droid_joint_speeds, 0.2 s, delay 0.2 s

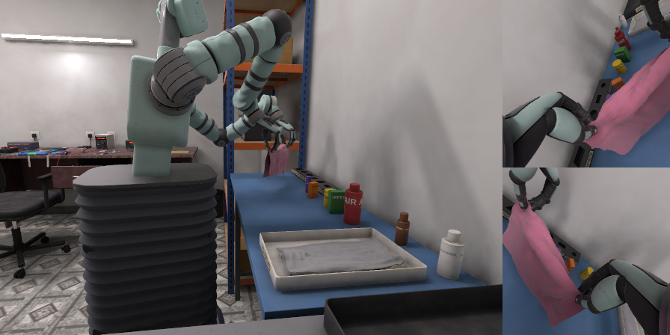R joints 129 25 -109 117 109 -90 171, 401 -1 190, 0 0 -100, 89 -46 0, 0, tips 13 34 104, 17 46 105, 4 45 105. L joints 48 33 -16 105 88 -111 36, 532 142 191, 0 1 -100, -73 68 1, 0, tips 14 -35 103, 17 -48 105, 3 -48 105. Torso joints 242. Base. Camera 38 -910 308, 30 94 -19, 95 -30 1

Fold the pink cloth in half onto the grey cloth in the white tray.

[0.01, -0.01, 0.00, 0.00, 0.01, 0.00, 0.01, 1.00, 0.000, 0.000, 0.000, 0.000, 0.000, 0.000, 0.000, 0.000, 0.000, -0.01, 0.01, 0.01, 0.02, 0.01, 0.00, 0.00, 1.00, 0.000, 0.000, 0.000, 0.000, 0.000, 0.000, 0.000, 0.000, 0.000, 0.000, 0.002, -0.049, -0.62]
